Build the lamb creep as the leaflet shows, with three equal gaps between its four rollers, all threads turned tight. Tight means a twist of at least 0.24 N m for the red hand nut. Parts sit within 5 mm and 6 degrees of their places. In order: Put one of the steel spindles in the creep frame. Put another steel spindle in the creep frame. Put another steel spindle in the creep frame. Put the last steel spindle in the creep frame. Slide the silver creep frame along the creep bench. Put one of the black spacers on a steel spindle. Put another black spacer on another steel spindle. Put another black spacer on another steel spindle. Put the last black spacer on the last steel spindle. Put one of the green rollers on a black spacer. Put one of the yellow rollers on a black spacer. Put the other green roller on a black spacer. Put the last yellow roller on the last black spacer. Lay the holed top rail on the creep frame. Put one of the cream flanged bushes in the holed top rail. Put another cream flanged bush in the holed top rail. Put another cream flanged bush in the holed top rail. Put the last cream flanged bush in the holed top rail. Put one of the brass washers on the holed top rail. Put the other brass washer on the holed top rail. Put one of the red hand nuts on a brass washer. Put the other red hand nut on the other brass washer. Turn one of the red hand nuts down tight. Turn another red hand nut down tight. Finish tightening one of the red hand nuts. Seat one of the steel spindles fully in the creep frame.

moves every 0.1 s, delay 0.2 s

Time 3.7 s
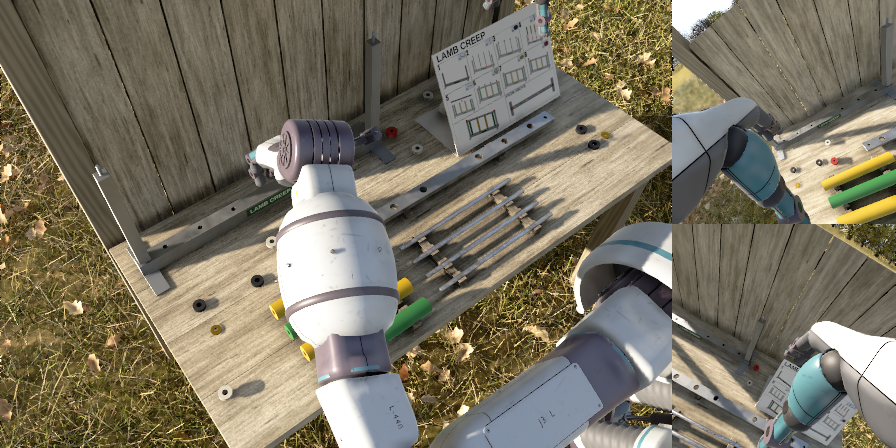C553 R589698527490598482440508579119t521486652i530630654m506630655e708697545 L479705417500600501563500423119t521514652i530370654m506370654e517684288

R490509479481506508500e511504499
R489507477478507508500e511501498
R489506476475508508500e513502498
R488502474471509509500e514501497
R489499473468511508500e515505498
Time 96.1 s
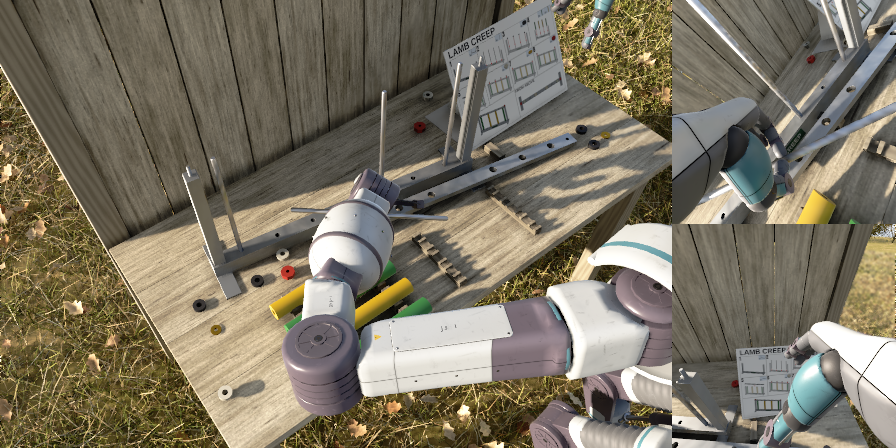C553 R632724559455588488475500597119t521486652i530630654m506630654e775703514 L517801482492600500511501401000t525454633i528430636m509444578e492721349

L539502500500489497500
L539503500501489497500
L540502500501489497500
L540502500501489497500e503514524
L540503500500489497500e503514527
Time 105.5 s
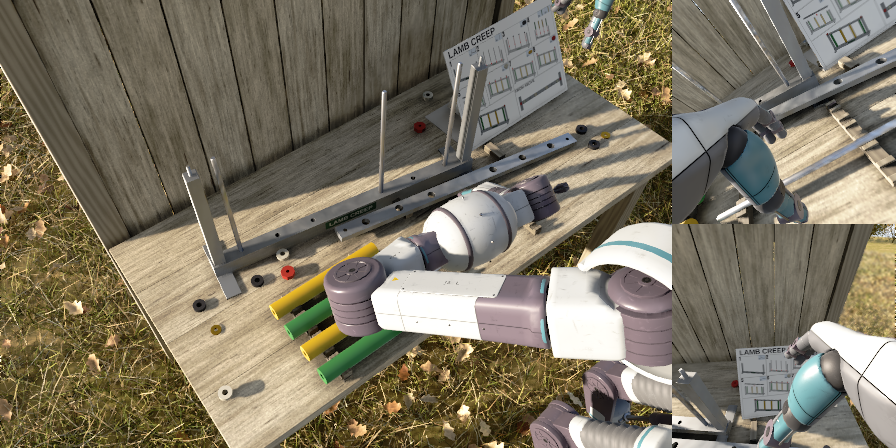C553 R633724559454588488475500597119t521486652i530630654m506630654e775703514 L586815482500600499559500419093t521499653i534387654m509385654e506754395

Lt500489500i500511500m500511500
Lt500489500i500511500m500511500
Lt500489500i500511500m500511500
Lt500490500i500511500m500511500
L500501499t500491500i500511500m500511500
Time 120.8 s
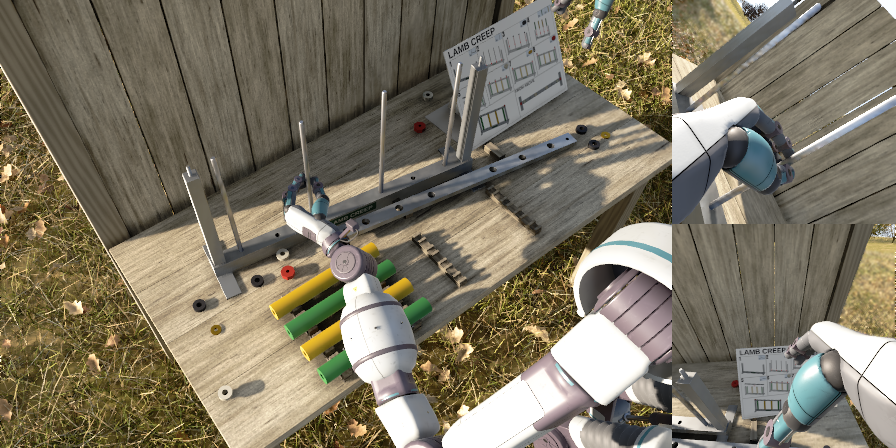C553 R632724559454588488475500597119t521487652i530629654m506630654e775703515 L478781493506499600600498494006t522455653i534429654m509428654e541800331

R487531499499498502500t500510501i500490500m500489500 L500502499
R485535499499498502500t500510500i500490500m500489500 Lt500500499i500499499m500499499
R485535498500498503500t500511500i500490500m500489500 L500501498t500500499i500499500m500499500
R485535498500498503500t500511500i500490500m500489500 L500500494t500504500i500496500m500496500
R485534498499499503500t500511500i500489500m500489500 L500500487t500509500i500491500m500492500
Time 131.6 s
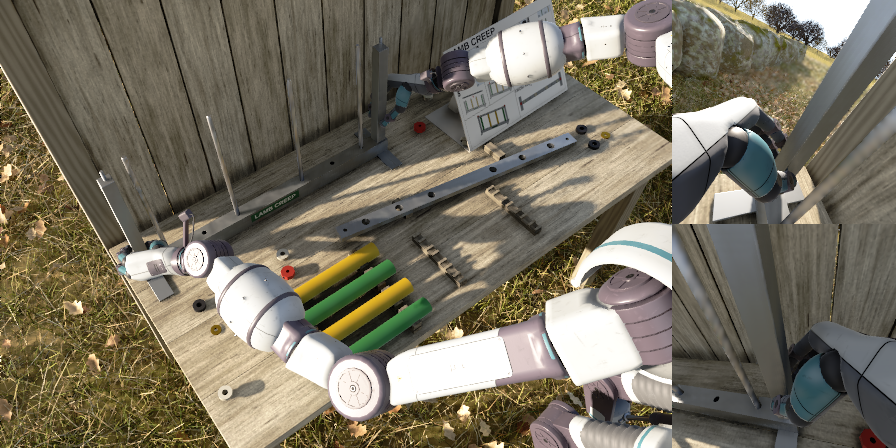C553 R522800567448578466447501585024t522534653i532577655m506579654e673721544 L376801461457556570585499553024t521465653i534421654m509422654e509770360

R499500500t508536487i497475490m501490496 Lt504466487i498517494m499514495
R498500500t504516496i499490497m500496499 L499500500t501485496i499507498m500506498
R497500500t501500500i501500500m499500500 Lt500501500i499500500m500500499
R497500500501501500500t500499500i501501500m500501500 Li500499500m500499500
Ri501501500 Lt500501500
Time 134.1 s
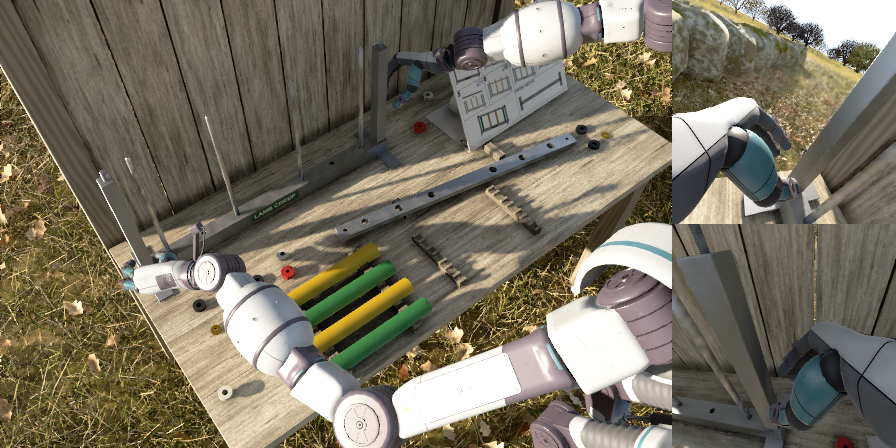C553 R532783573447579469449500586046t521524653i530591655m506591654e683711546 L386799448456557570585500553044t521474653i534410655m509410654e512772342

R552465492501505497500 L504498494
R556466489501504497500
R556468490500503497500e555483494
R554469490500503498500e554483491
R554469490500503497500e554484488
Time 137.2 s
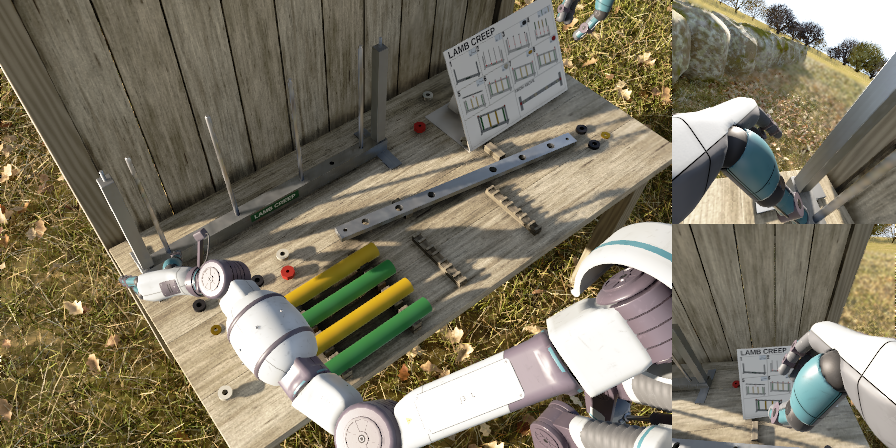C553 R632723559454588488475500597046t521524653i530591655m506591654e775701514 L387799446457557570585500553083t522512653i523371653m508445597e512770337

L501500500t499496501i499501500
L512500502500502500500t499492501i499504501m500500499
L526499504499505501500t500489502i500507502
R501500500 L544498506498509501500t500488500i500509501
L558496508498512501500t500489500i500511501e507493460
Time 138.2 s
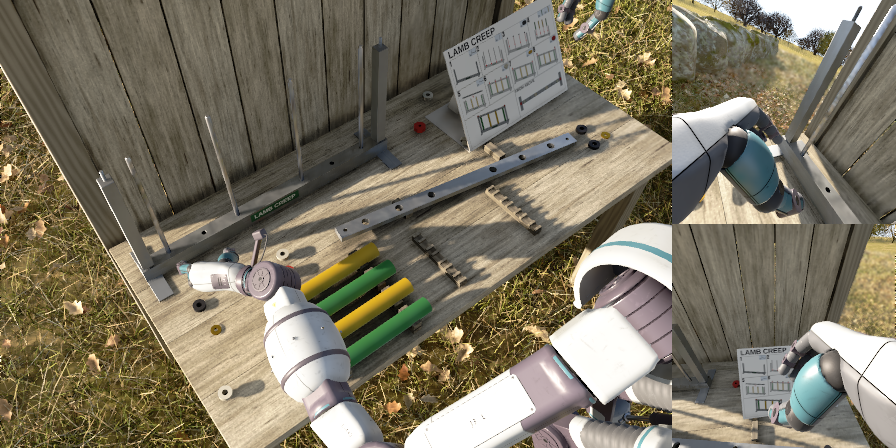C553 R632723559454588488475500597046t521524653i530591655m506591654e775702514 L426798452474559576595505529051t521490653i522391655m509446593e517767315

L570498512498516501500t502490482i502510484e503485477
L570497512498515501500t501495490i502509486e502485481
L570497511498515501500t500496495i501503492
L570498512498516500500t500497498i500500501
L569498513498516500500t501491497i501505500m500500498e500491491
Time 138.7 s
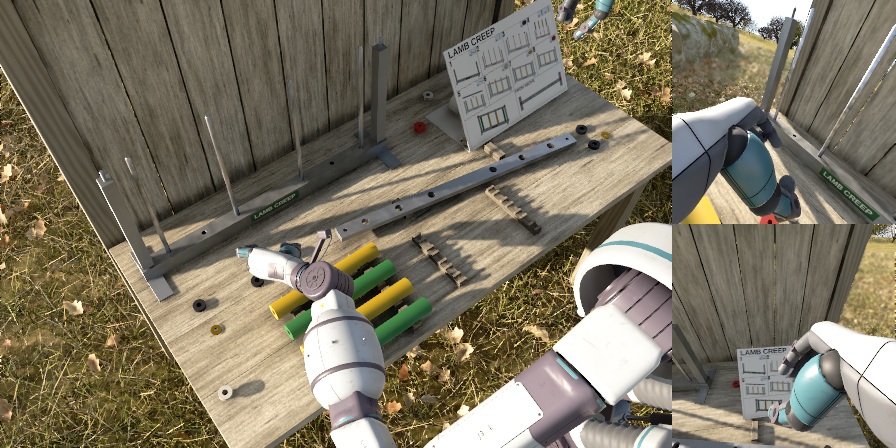C553 R632723559454588488475500597046t521524653i530591655m506591654e775702514 L466796459493562578600509501029t524476635i524408636m509446593e519761304

L569498514498516501500t500500499i500502498m499500500e499494496
L569498515498516501500t500499501i500504498m500500499e499498500
L569500517497516501500t501490497i502512494m500500497e499504505
L568499519498516501500t500502500i500499499m500500501e498507510
L568500521498516501500m500500502e499512515
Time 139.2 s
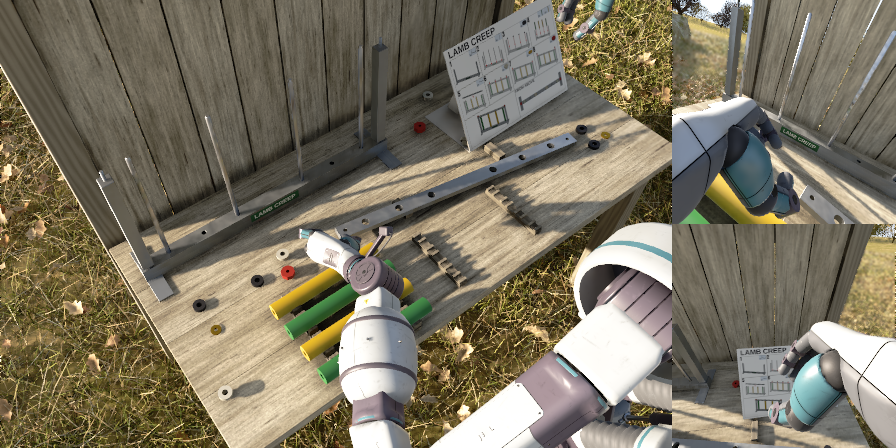C553 R632723559454588488475500597046t521524653i530591655m506591654e775702514 L499796466511565575597510477021t524470633i525413635m508446591e519760303

L568501522498516501500e499516519
L567501524498516501500e499519525
L566503526497516501500e499522530
L565503529497516501500e500524536
L565504530497517501500e500525541
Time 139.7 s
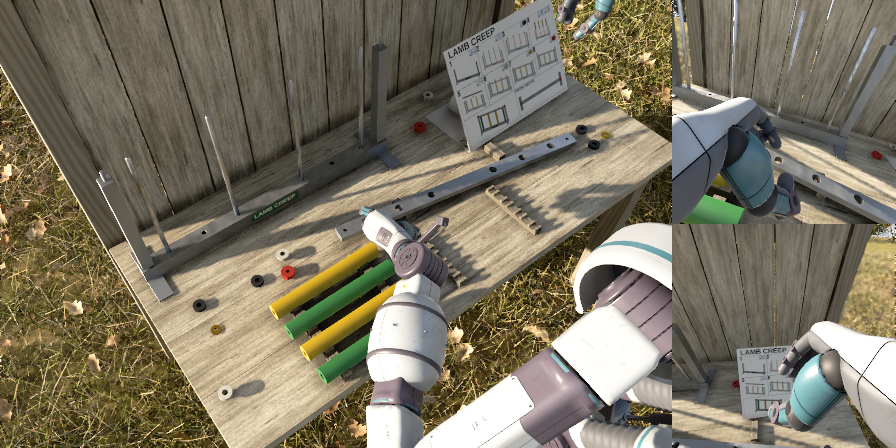C553 R632723559454588488475500597046t521524653i530591655m506591654e775702514 L538797479530569566585512449026t524474633i525410635m508446593e519769314

L564505532498517501500e501525545
L563505533498516501500e502524550
L562505535498516502500e503522554
L561506537497516502500e505520558
L560508539497516501500e507517561
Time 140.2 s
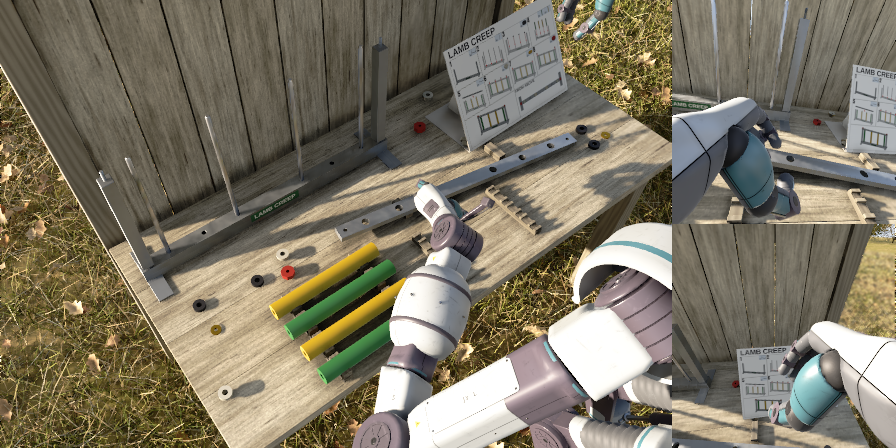C553 R632723559454588488475500597046t521524653i530591655m506591654e775702514 L568799493543573553569512429026t524474633i525410635m508446593e520783338

L559508540497516501500e508513563
L558509541498516501500e509510565
L557509543498516501500e511506567
L556511545498516502500e514502568
L555510546498516502500e516498569
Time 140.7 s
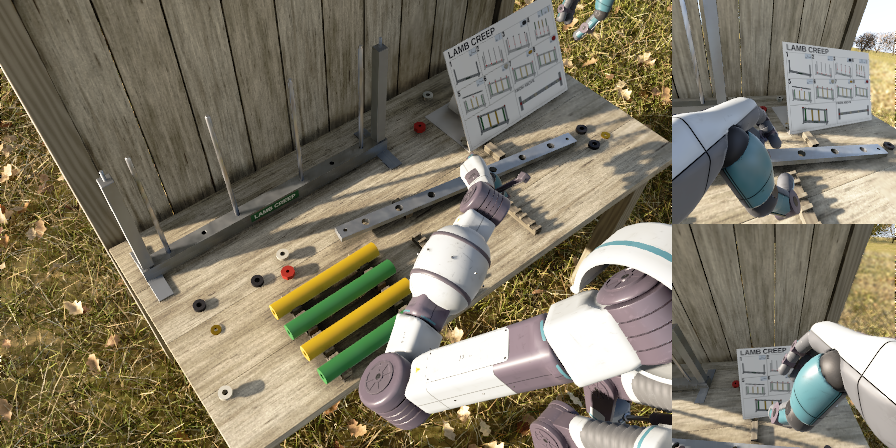C553 R632724559454588488475500597046t521524653i530591655m506591654e775702514 L602804516554577534543509410026t524474633i525410635m508446593e525789371

L555511546497516501500e519495569
L555511546497515501500e522491569
L555510547498515501500e525487568
L555511547498515502500e529484568
L555511547498515502500e533482567
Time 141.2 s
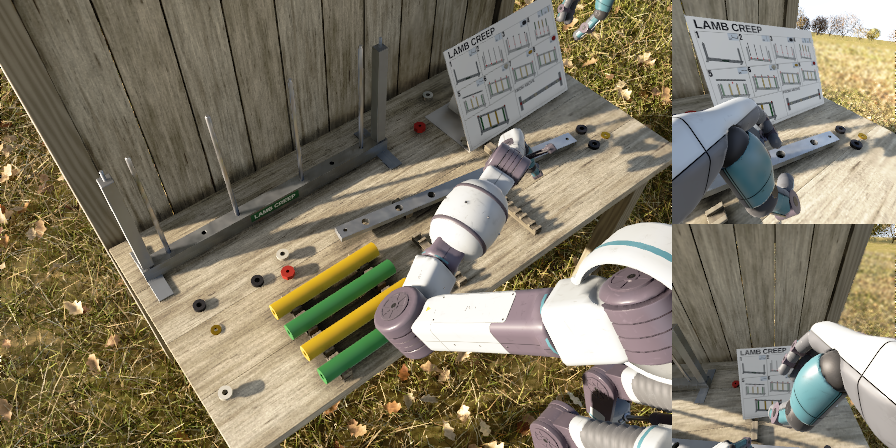C553 R632723559454588488475500597046t521524653i530591655m506591654e775701514 L628810536558580516518506402026t524474633i525410635m508446593e534786407

L555511547498515502500e538479565
L555512547498515501500
L555511546498515501500e549473562
L549512537498512501500e544470553
L541513526499507501500e538480537
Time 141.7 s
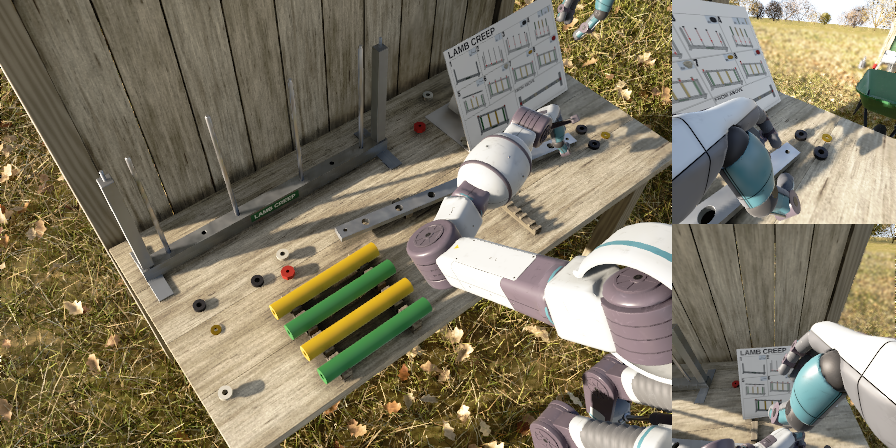C553 R632724559454588488475500597046t521524653i530591655m506591654e775702514 L657816559558582495489502401026t524474633i525410635m508446593e555774442

L529514513500503501500e528495518
L519513503e518504506
R499499499 L508507500
hold
L499501501
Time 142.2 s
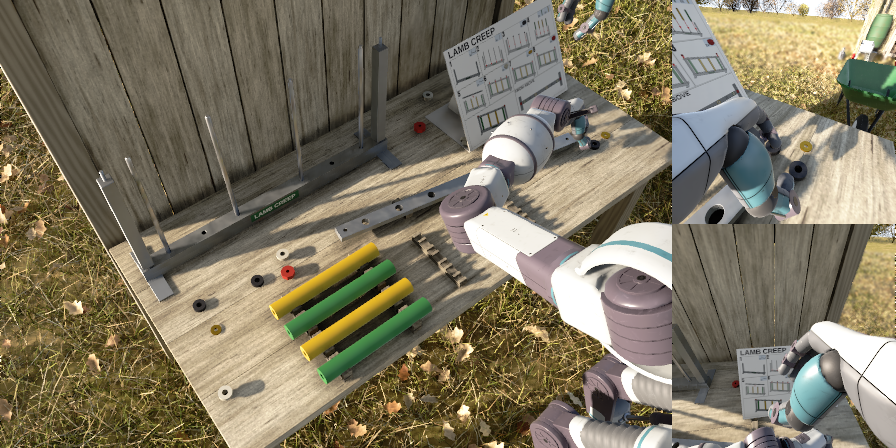C553 R632723559454588488475500597046t521524653i530591655m506591654e775702514 L671822566556582490482500402026t524474633i525410635m508446593e568770452

hold
hold
hold
L507505498
L514511497
L518516496
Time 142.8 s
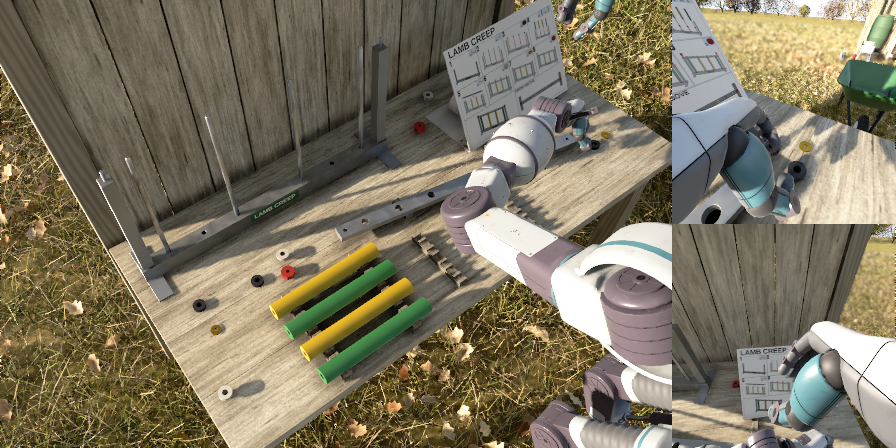C553 R632723559454588488475500597046t521524653i530591655m506591654e775702514 L671823566556582490482500402026t524474633i525410635m508446593e569770452

L516517497
L512515497
L505512499
L501507499
hold
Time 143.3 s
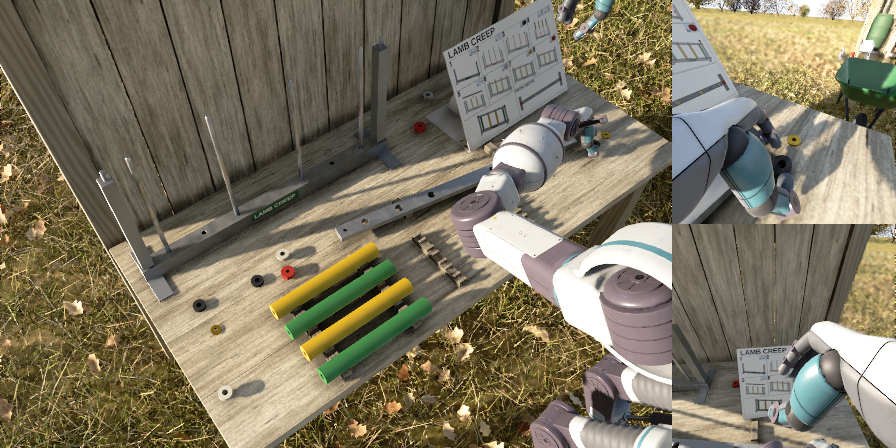C553 R632724559454588488475500597046t521524653i530591655m506591654e775702514 L678830564556582490482500402026t524474633i525410635m508446593e575775452

hold
L500502500
hold
L500502500
Lt500497500i500502500
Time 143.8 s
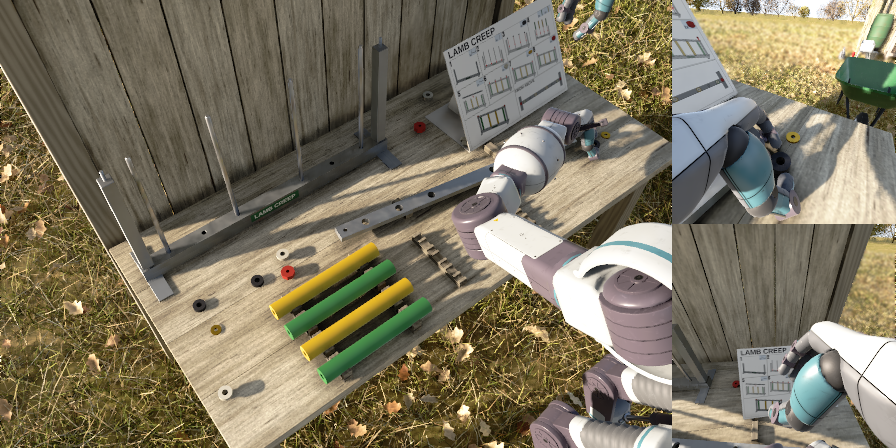C553 R632723559454588488475500597046t521524653i530591655m506591654e775702514 L678830564556583491483501402026t524474633i525410635m508446593e575775451

Lt500495500i500505500
hold
Lt500496500i500505500
Li500504500
Li500504500
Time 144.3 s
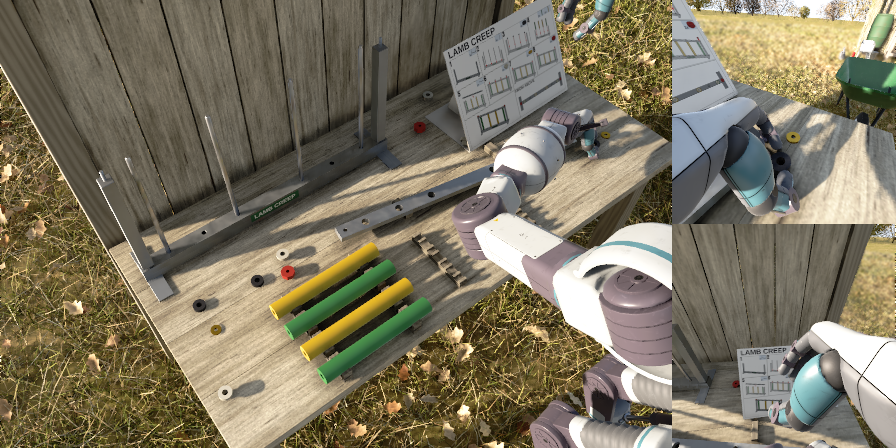C553 R632723559454588488475500597046t521524653i530591655m506591654e775702514 L678830564556583491483501402020t524470633i525414635m508446593e575775451

Lt500498500i500504500
Lt500497500i500504500
Lt500497500i500504500
Lt500501500i500501500
Lt500499499i500502499m500500499
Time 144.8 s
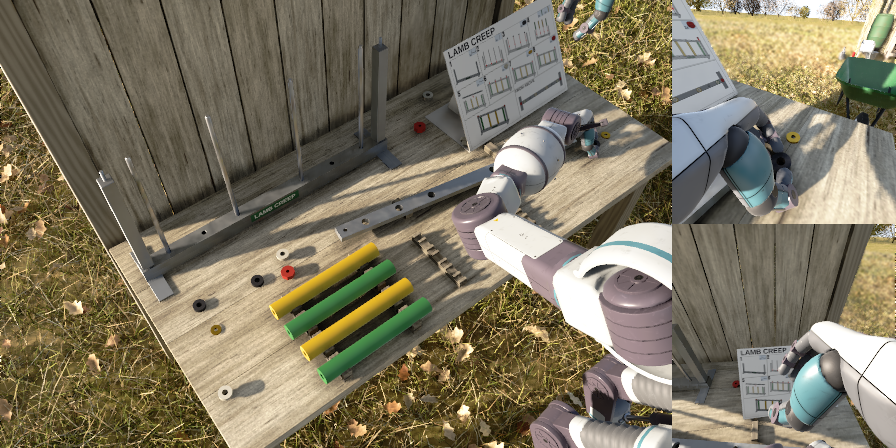C553 R632723559454588488475500597046t521524653i530591655m506591654e775702514 L678830564556583491483501402013t524466634i526420635m508446593e575775451

Lt501496498i501504498m500501496
L500497500t501494498i501505498
L499485500m500500496e493492504
L494469500499499499500i501505498m501500496e484486503
L481455498500496500500t499497499i500504499m501500496e472483499
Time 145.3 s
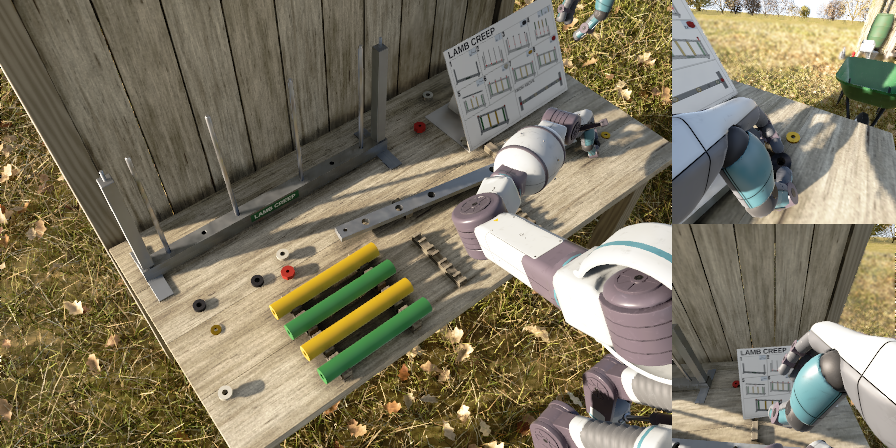C553 R632724559454588488475500597046t521524653i530591655m506591654e775702514 L678830564556583491483501402012t525466633i526420635m508447590e574774452

L467450497500492500500i500503499m500500496e458472498
L455456495500488500500i500504499m500500496e451473492
L447463495500486499500t500497499m500500496e452482484
L444469494499486499500t501496498i501505498m500500497e457493478
L443469495499486500500t501495498m500499497e462494477
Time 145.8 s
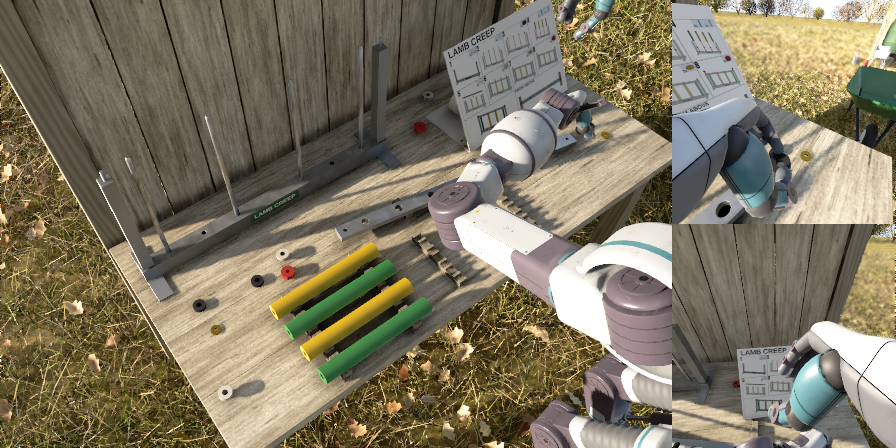C553 R632724559454588488475500597046t521524653i530591655m506591654e775702514 L661807562557582500499501400011t524465633i526421635m509446583e553763448

L443470495499485500500i501506498e465494477
L443469495500485500500m500499498e467492477
L442470494500485500500t500494498i501507498m500499499e469492477
L442470495500485500500i501507497m500499499e471490478
L442470495499485500500e477497478
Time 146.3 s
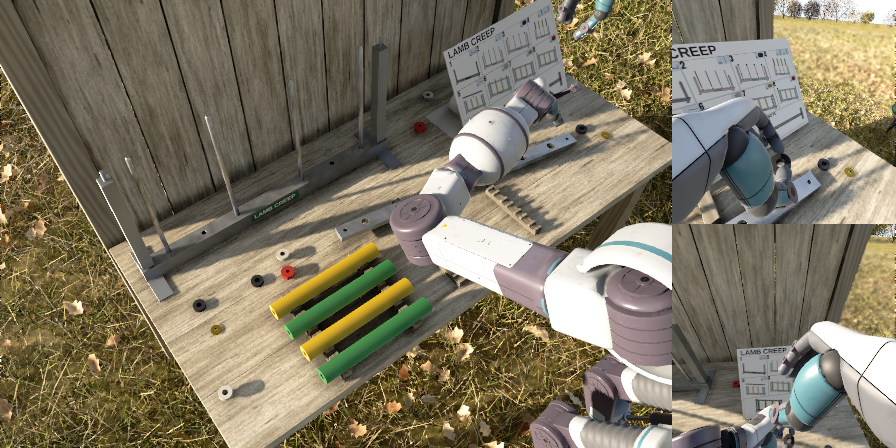C553 R632723559454588488475500597046t521524653i530591655m506591654e775702514 L634792560556582514523501403012t525465633i526421635m509445579e535760436

L443470495499485500500e480498479
L444471495499485500500e480493481
L443469496500485501500e479487483
L443469495500485501500e479485484
L444470495500485500500e481485485
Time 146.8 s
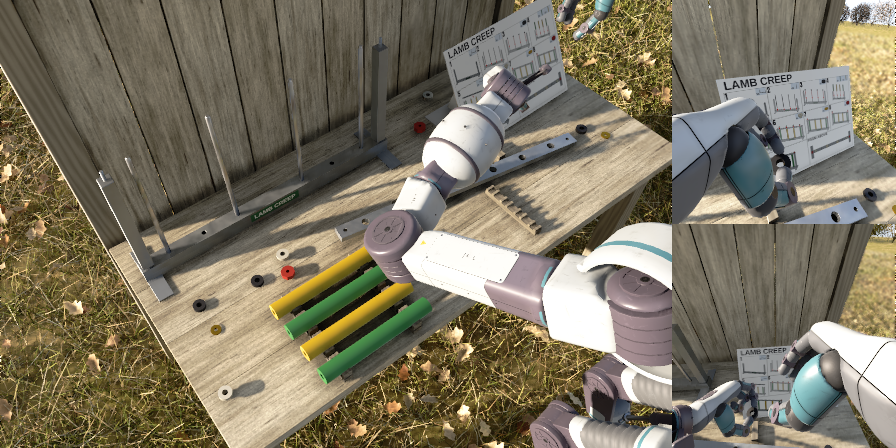C553 R632723559454588488475500597046t521524653i530591655m506591654e775702514 L602774558549582530551501414012t524465633i526421635m509444579e523756425

L443470495499484500500e482484486
L443470495499484501500e484483487
L444470495499485501500e485483488
L444470496500485500500e486482489
L444470496500485500500t500495498i501506497e487482490
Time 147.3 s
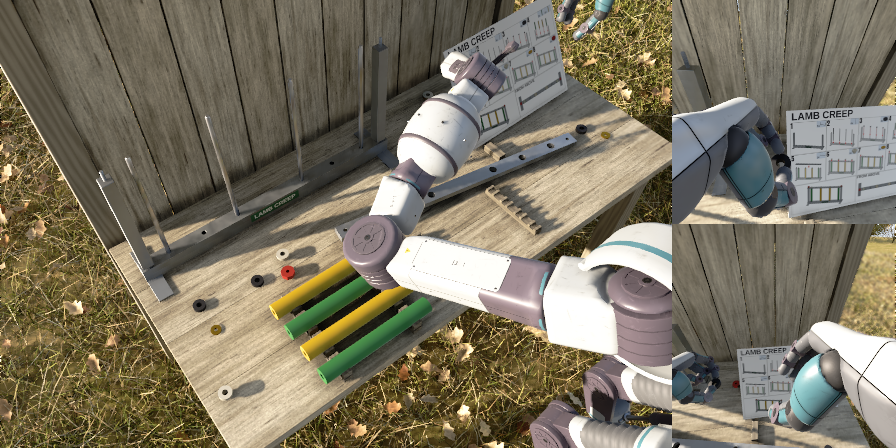C553 R632723559454588488475500597046t521524653i530591655m506591654e775702514 L575760555540582541571501429012t524465633i526421635m509444579e514748417

L444470496500485501500t500494498e488481492
L444469495499485501500i501507497e489481493
L445469496499484500500i501506498e491481494
L444469496500484500500i501506497e492480495
L444470496500485501500e492480496
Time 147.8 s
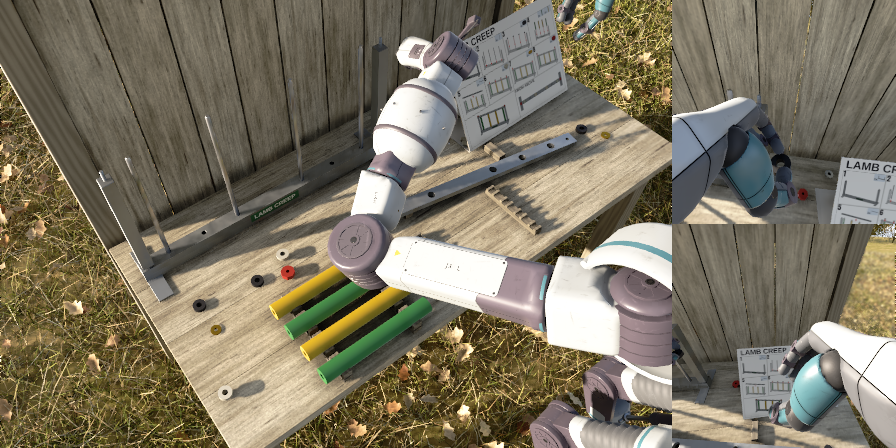C553 R632724559454588488475500597046t521524653i530591655m506591654e775702514 L545744553528582550587500450012t524465634i526421635m509444579e508739412

L444470496500485501500e493480498
L448472496500485501500e495481500
L456478497500487501500e497484500
L468490498500491500500
L482502499500495500500i501505498
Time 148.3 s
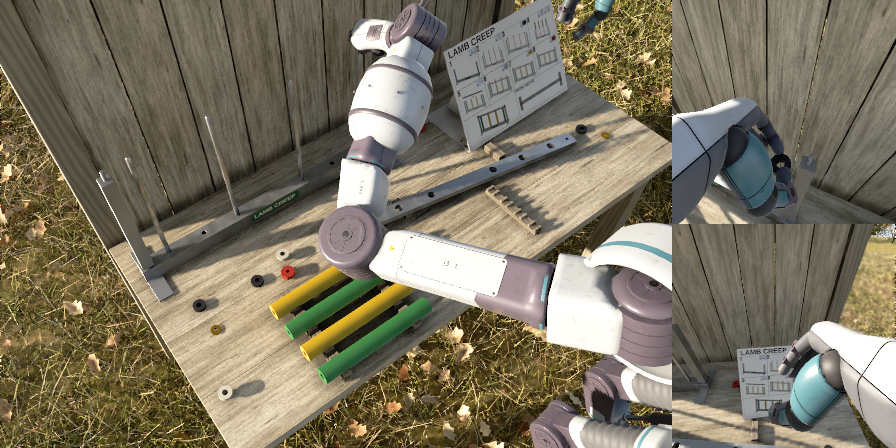C553 R632723559454588488475500597046t521524653i530591655m506591654e775702514 L515728551513582556597500477012t524465634i526421635m509444579e505729411

L493511499t501495498
L498509500500499501500t500497499i500503499
Lm500500502
Lm500501503
L501499500
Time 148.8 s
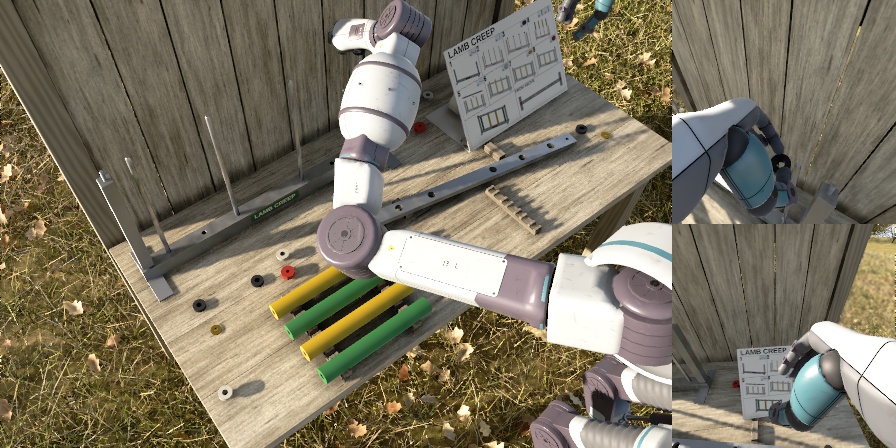C553 R632724559454588488475500597046t521524653i530591655m506591654e775701514 L509729550510582557598500482012t524465634i526421635m509444579e505730410

hold
hold
L500500502
L501501504
L502501505
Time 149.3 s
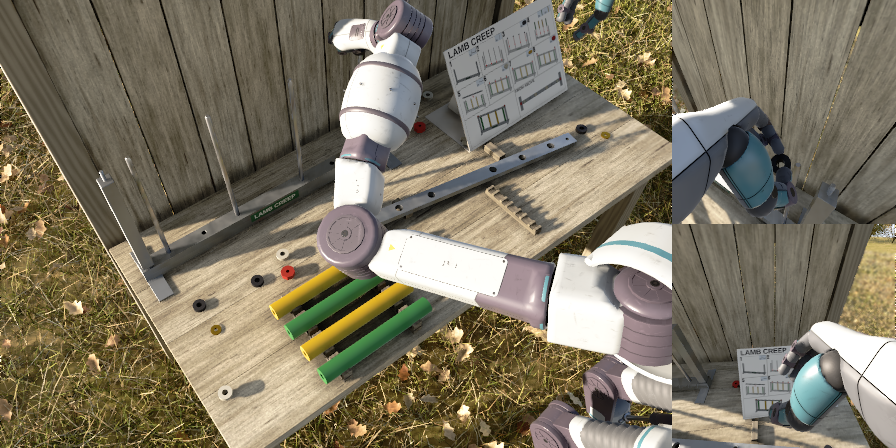C553 R632724559454588488475500597046t521524653i530591655m506591654e775701514 L510729551510582557598501482012t524465634i526421635m509445582e505730410

L501501505
L501500505
L501501505
L502501505
L502501505
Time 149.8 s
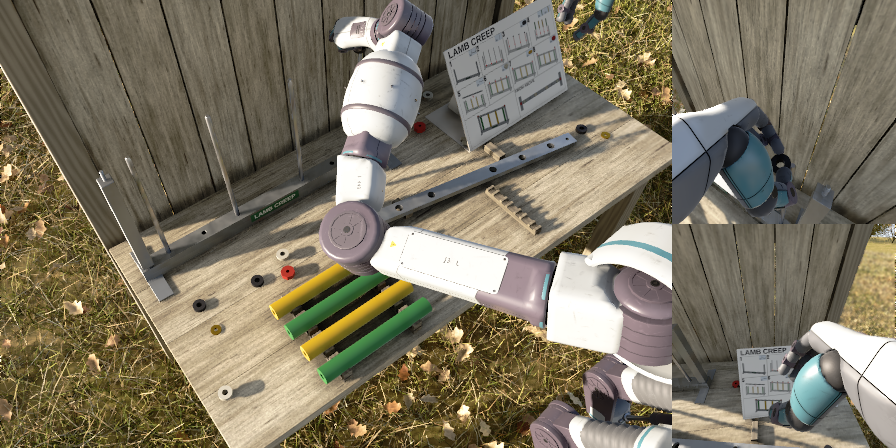C553 R632724559454588488475500597046t521524653i530591655m506591654e775701514 L510730554510582557598501482012t524465634i526421635m509445582e506730413

L502501506
L501501505
L501501505
L501500505
L501500505
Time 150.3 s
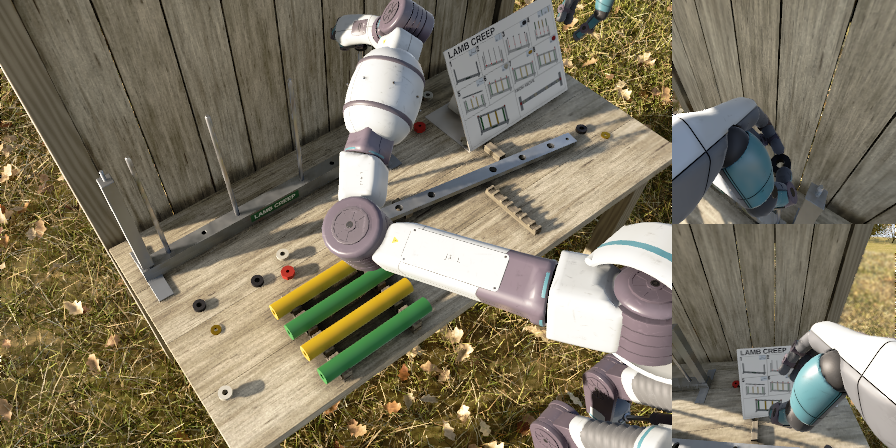C553 R632724559454588488475500597046t521524653i530591655m506591654e775701514 L511730556510582557598501482012t524465634i526421635m509445582e507730415

L501501505
L501502504
L500503503
L498503501
L498503501
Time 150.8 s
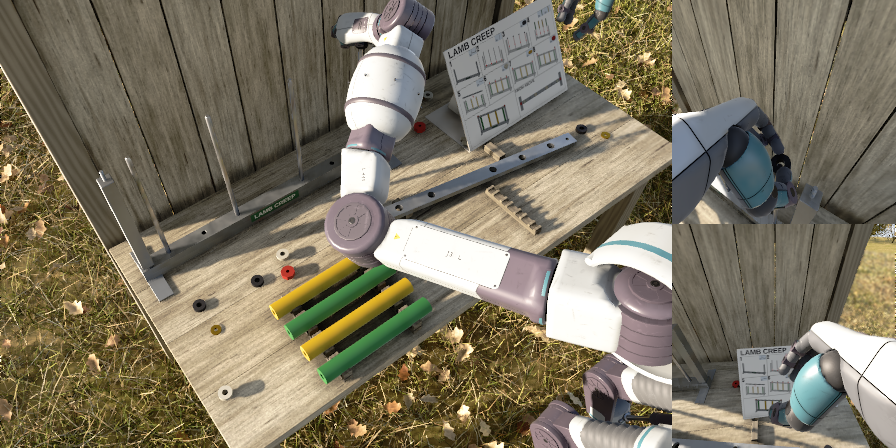C553 R632724559454588488475500597046t521524653i530591655m506591654e775701514 L511731558510582557598501482012t524465634i526421635m509445582e508730417

L498503501
L498504502e499498500
L498505501
L499505500
L501505499
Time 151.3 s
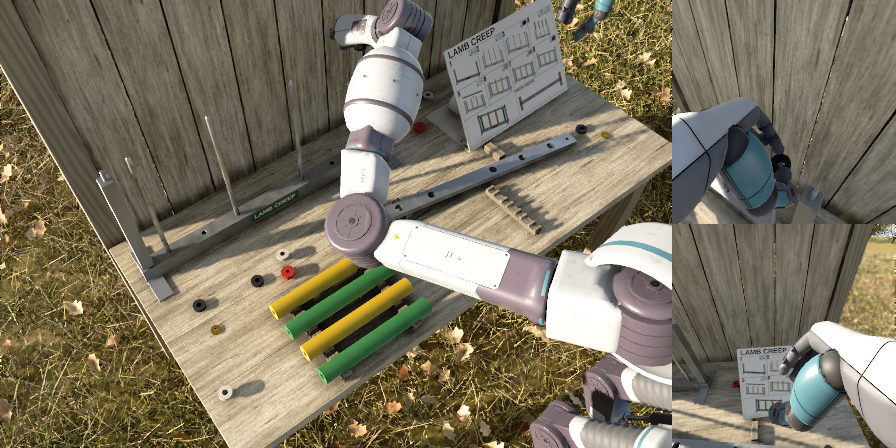C553 R632724559454588488475500597046t521524653i530591655m506591654e775702514 L510733559510582557598501482012t524465634i526421635m509445582e508730416

L501505499
L501505500
L501506500
hold
hold
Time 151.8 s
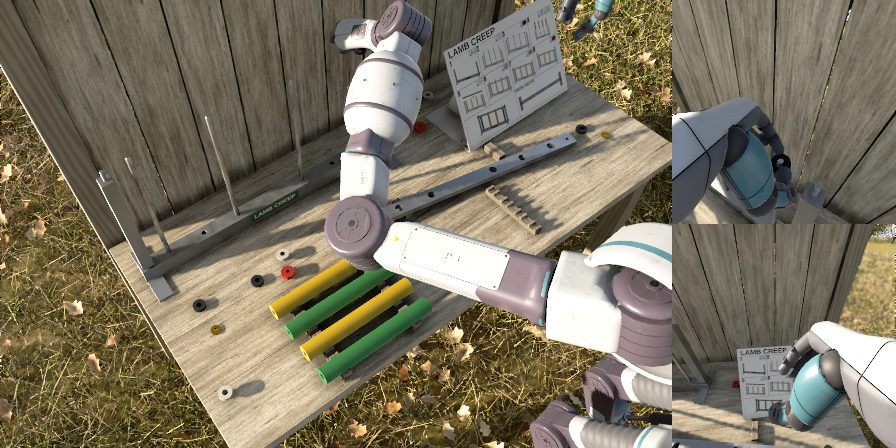C553 R632723559454588488475500597046t521524653i530591655m506591654e775702514 L511735559510582557598501482012t524465634i526421635m509445582e508732416

hold
L500511500
L500524500
L500541500t501497499m500500501e501519493
L499550500e502522491
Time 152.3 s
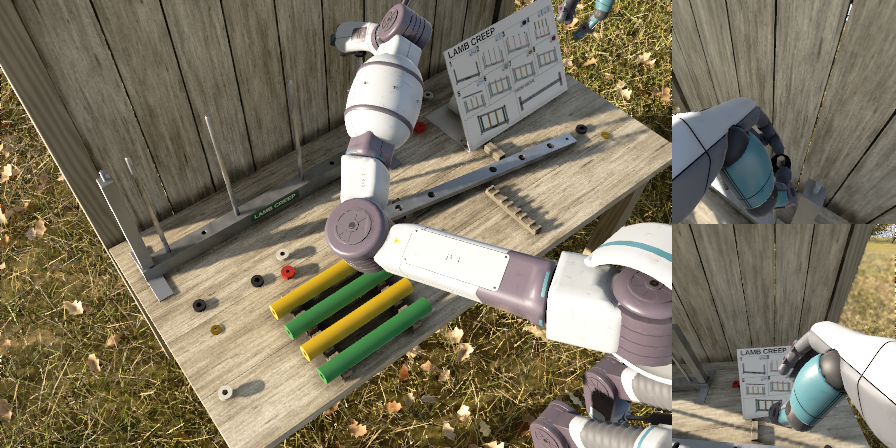C553 R632724559454588488475500597046t521524653i530591655m506591654e775702514 L511742559510582557598501482012t524465634i526421635m509445582e509735415

L499556500e504526491
L500556500e505526492
L500556499e505526492
L500556499e506525492
L499556500e508525494
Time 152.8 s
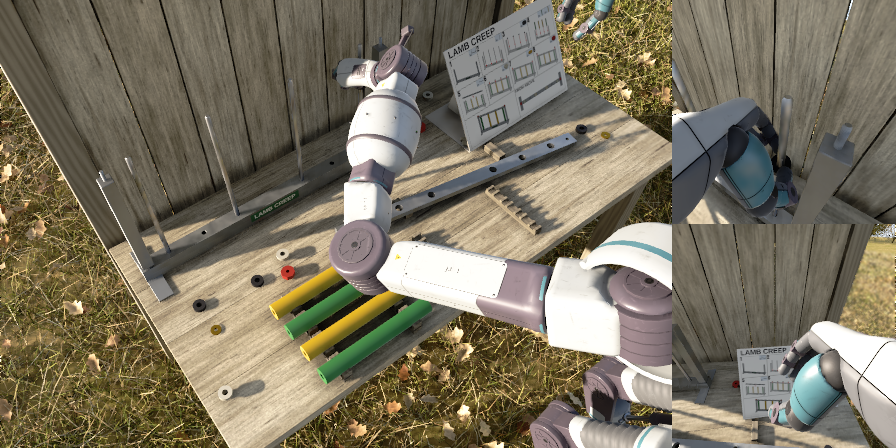C553 R632724559454588488475500597046t521524653i530591655m506591654e775702514 L510768559510582557598500482012t525465634i526421635m509445583e510747411

L499555500e509524495
L500556500e509524495
L500555500t500496498e510523496
L501555500t500497498e511523497
L500553500e512521498
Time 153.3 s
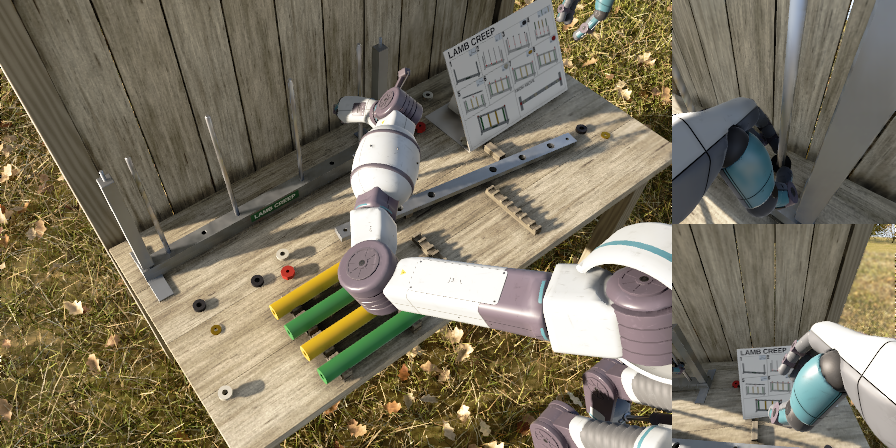C553 R632724559454588488475500597046t521524653i530591655m506591654e775702514 L510797559510582557598500482012t525465634i526421635m509445583e515760408

L500545499e510518499
L499532499e508513499
L500519500e505508500
L500511500
hold
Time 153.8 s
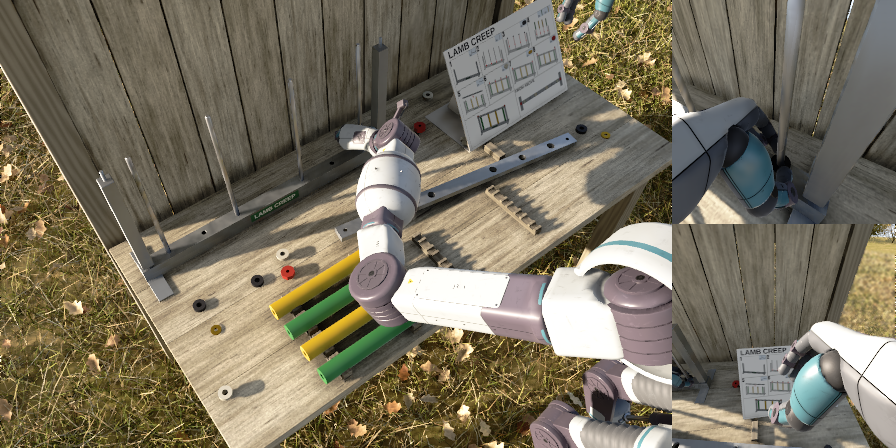C553 R632723559454588488475500597046t521524653i530591655m506591654e775701514 L510817559510582557598500482012t525465633i526421635m509445583e520768408

hold
Lt500496499i501504498m500500499
L500501500t500497499
Li500503499
hold
Lt500498499i500502499
Lt500499500i500501500
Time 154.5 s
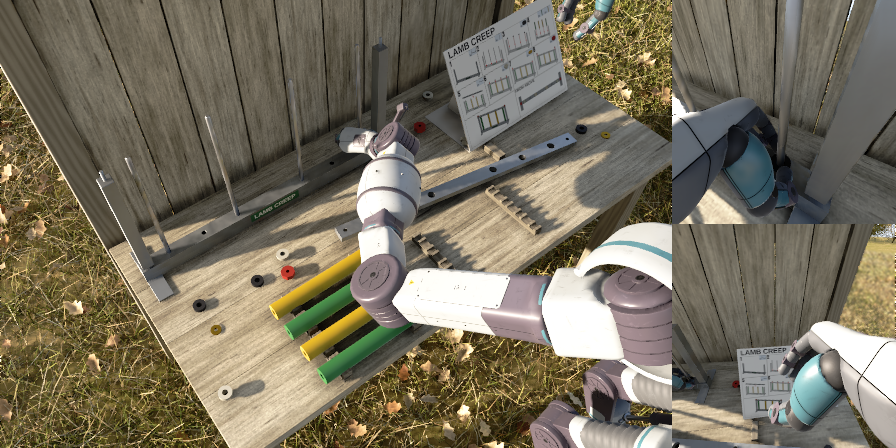C553 R632724559454588488475500597046t521524653i530591655m506591654e775702514 L510818559510582557598500482012t525465633i526421635m509445582e520768408

Lt500501500i500499500
hold
Lt500502500i500498500
Lt500502500i500498500
Lt500506501i500495500
Lt500508500i499491500m500501505
Li499491499m500500507
Lt499503499m500500508
